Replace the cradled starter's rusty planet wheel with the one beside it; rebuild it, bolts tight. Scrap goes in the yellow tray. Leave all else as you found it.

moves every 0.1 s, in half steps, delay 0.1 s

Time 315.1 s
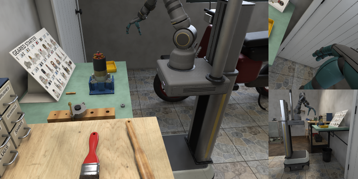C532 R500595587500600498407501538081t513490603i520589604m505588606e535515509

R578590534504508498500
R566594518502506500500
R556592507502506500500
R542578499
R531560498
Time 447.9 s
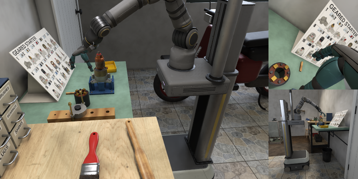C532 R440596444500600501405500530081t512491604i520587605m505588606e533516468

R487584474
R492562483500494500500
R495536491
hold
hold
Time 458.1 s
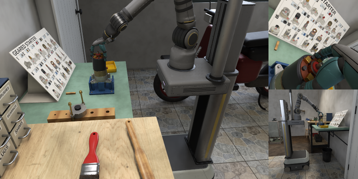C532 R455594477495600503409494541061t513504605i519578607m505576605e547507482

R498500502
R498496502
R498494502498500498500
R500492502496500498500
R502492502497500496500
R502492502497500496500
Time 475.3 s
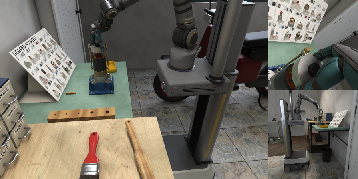C532 R455582477501600499436502577062t513502605i520578607m506576605e545508478

R500518502
R500518502
hold
hold
hold
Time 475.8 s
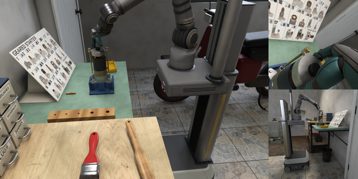C532 R455586477501600499437502577062t513502605i520578607m506576605e544509477

hold
R500502502
R500504502
R500508502
R498508502
R498508502
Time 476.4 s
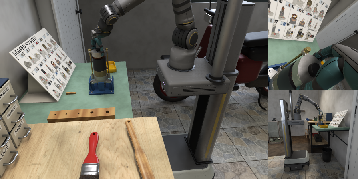C532 R455587477501600499437502577062t513502605i520578607m506576605e543509477

R498506502
R500506502
R500506502
R500506500
R500506500
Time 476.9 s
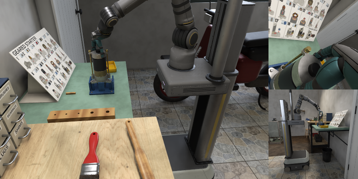C532 R455589477501600499437502577062t513502605i520578607m506576605e543509476

hold
hold
hold
R500500500502500500500
R500500500502500502500
hold
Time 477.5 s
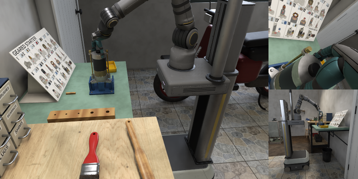C532 R455590477500600499437501577062t513502605i520578607m506576605e542510476

R500502500
R500502500500500500500
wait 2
R500502502t500512500i499498500m500491499
Rt500501500i500499500m500499500
Rt500499500i500501500m500501500
Rt500498500i500502500m500502500
Rt500498500i500502499m500502500
Rt500498500i500501500m500503500
hold
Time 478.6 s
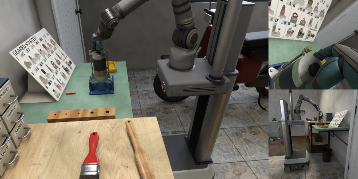C532 R455590477500600500437500577068t513499605i520580607m506579605e543510476

hold
Ri500501500
hold
R498492500
R498480500
R500468502t500499500m500501500
R500462502t500497500i500504499m500504500
R500462502
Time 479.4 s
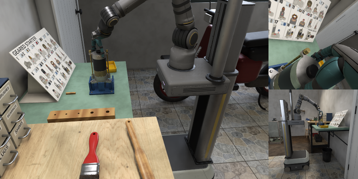C532 R455587477500600500437500577071t513498605i520581607m506581605e543509477

R500464502
R504472502500480500500t500506500i500498500m500493500
R510484503500444500500t500512500i500491500m500489500
R516494502500410500500m500489500
R520500502500394500500t500509500i500492499m500488500
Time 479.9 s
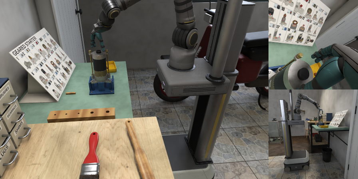C532 R455580477500600500427500568067t513500605i520581606m506578606e548507481

R520500502500396500500t500510500i500492500m500488500
R516500504500406500500t500511500i500490500m500488500
R513500506500416500500t500510500i500489500m500487500
R511500505502420500500t500510500i500490500m500489500
R514500504500420500500t500510500i500488500m500494500
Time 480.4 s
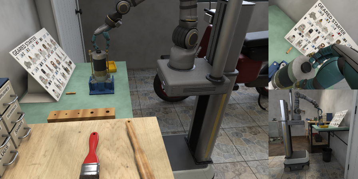C532 R460580477501600499400501498036t513515605i520567606m506561606e558505490

R514500502500416500500t500502499i500497499m500498499
R514500500500406500500t501510497i499493498m499493497
R514498500500398502500t500503500i500495500m500498500
R516498502498392502500t501508498i500494499m500496499
R514498502498390502500t501513496i499492498m500495498
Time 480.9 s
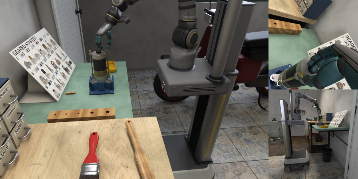C532 R464581478501600501424501435015t513526603i520556605m505551604e553506489

R510500501498390500500t500498500i500499500m500501500e407532454
R504502500500390500500t500503499i500498500m500499500e402540460
R502502500500390500500t499492503i501503502m500505502
R500500500498390500500
R500500500498392498500
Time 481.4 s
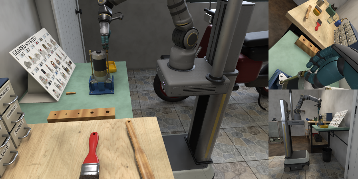C532 R465580478499600501501501400008t513530603i520551605m505550604e534513480

R500500500500392498500
R500502500500392500500
R500500500500392500500e459534507
R500500500500392500500e470526518
R500498502500400500500e479516522
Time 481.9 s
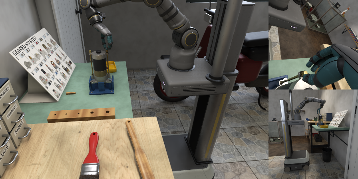C532 R466581478500600500576500436015t513526605i520553606m505553605e519523479

R500498502500434500500
R500498500500470500500
hold
hold
hold
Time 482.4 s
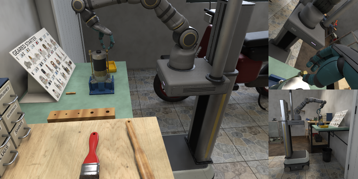C532 R466580478500600500597500477015t513525605i520553606m505553605e517525481

R500512502500502500500
R498522502500504500500e496502514
R498524502
R498516502t500504500i500496500m500498500
R500508502t500506500i500494500m500495500
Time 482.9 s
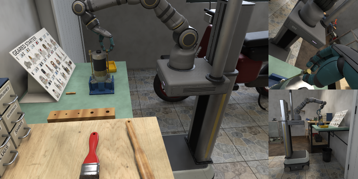C532 R465584478500600500597500475015t513525605i520553606m505553605e516525483

Ri500494500
Rt500505500i500493500m500495500
Rt500500499i500498499m500495500
Rm500495500
Rt501506498i499495498m500499499
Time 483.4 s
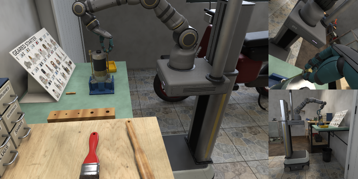C532 R465584478500600500597500475006t512529605i521547606m505547606e516525483

Rt501511497i498493498m500499498
R500500502500508500500t501512497
R500502502500548500500m500498499
R500504500500594500500
R500502500500626500500
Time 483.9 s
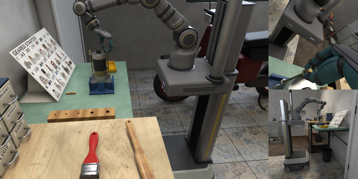C532 R465585478500600500591500459004t511530604i520546606m506547604e516525484

R500502500500638500500t503511497i498493498m499497499
R500502500500640500500t503512496m499496498
R500502500498640500500t504513496
R500502500498640500500
R498502500498640500500i499492497m500497499
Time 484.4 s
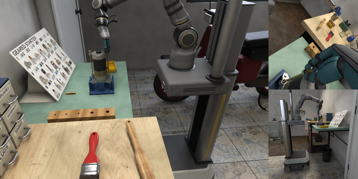C532 R465585478500600500509500400003t511530604i520546606m505546604e530514488

R500502500500640500500
R500504502500636500500
R500502500500622500500
R500504500500606500500
R500504500500596500500
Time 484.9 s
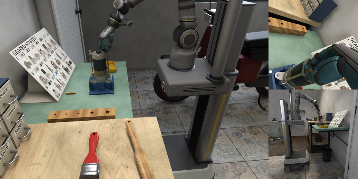C532 R466585478501600500418501442002t511531604i522544606m505546604e554506489

R498504500500586502500
R498504498500578502500
R498504498500574502500
R498504498500574500500
R498504500500582500500
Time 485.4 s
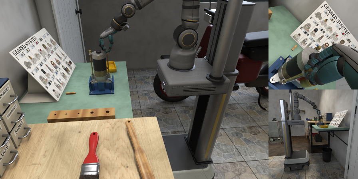C532 R466585478500600500400500504001t512532604i522544606m505547604e562505488

R496504500500590500500
R496504502500600500500
R496504502500616500500
R496504502500630500500
R496504502502638500500
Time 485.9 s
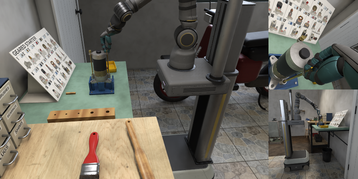C532 R466585478500600499431501573001t512532604i521544605m505547604e555505486

R498504502502638498500
R498504502500638498500
R498504502500640498500
R498504502500640498500
R500504502502622498500t503507498i498496499m500498500
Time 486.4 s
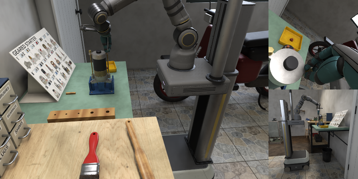C532 R465585478499600499533501594001t512532604i521544605m505546604e531514483

R500502502500576498500t500501500i500499500m500499500
R500502502500514500500t500499500i500501500m500501500
R500502502500444500500t500498500i500502500m500502500
R500500502500396500500t500498500i500503500m500503500
R500500500500368500500t500498500i500503500m500504501
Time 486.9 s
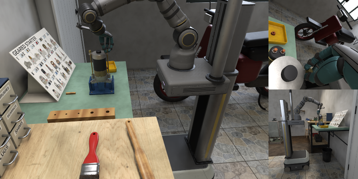C532 R465585478500600500553501585005t511529605i522546606m505547604e523519482

R500500500500362500500t501496500i500507499m500506501
R500498500502362500500i499507499m501506501
R500498500502362502500t501498500i499506499m501503501
R498498500500362502500i499504500m501500501
R496498498500366500500i499502500m500499500
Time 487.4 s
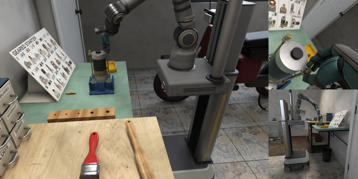C532 R466585478500600500450500586016t512525605i520553605m505554605e545508485

R498500500500380500500i500500501
R500500502500392500500t500501500i500498501
R498500502500404500500
R496500502500414502500i500498500
R496500502500422502500i500498499
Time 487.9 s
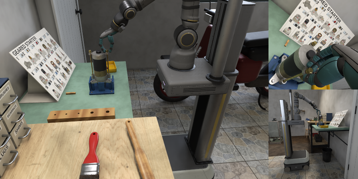C532 R466585478501600500401501515014t512526605i520553606m505553605e562505487

R498500502500426500500
R498500502500422500500
R496500500500416500500i500501500
R496498500500410502500
R496498500500396502500
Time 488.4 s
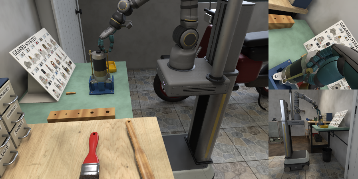C532 R466585478501600500411501455014t512526605i520552605m505553605e559505490

R496498500500380500500
R496500500500368500500
R498500500498362500500
R500502500498362500500
R502500502498362500500
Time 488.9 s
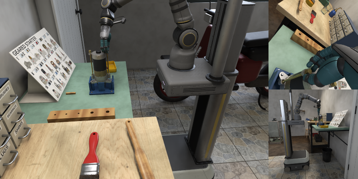C532 R465584478500600500487500401014t512526605i520553605m505553605e539509488

R502500500500362500500
R500500500500362500500
R500500500500362500500
R500500500500364498500
R500498500500398498500
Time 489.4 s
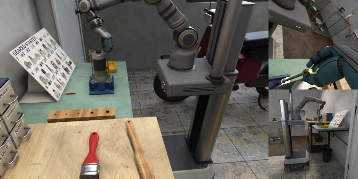C532 R465585478499600500582500443014t512526605i520553605m505553605e520521486

R500498500500446500500
hold
R500500502500498500500
hold
hold
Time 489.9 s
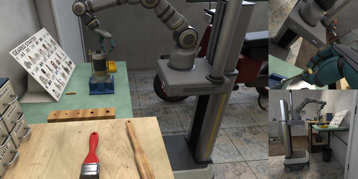C532 R465585478500600500597500475014t512526605i520553605m505553605e516525484

hold
Rt500505500i500497500m500496500
Rt500506500i500496500
Rm500495500
Rt500501499i500496500m500495500
Ri500499500m500495500
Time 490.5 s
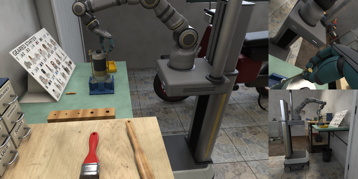C532 R465585478500600500597500475007t512530605i520550605m505549605e516525484

Rt500504499m500500499
R500500500t501510497i499498499m500499498
Rt501513496i499497498m500498498
R500500500500518500500i499496499
R502500500500562500500t501510497
R502500502500604500500t501511497i499495499m500496499
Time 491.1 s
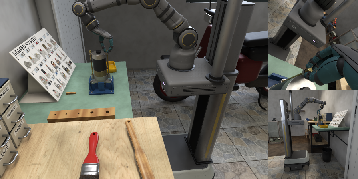C532 R465585478500600500596500472004t512532604i520549605m505547604e516525484

R500500502500630500500t502513496i499494498
R500500502500638500500t503514495
R500500500500640500500i499494497
R502500500500638500500
R502500500498638500500
